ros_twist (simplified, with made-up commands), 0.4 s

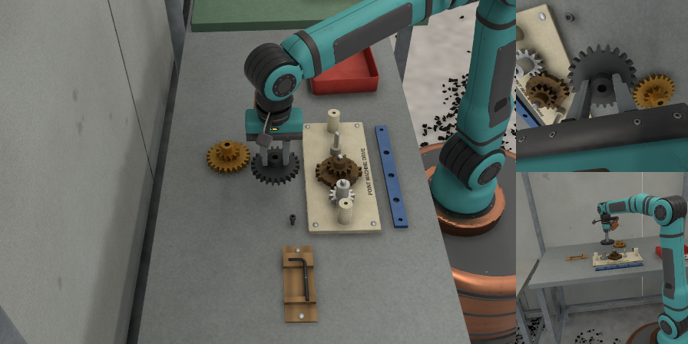R 574 363 107, 0 0 -100, 99 13 0, 32. Camera 469 1198 971, 11 -67 -73, -99 -13 -4

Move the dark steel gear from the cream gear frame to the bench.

twist: {linear: {x: 0.001, y: 0.000, z: -0.096}, angular: {x: 0.00, y: 0.00, z: 0.00}}
gripper: {position: 0.000}
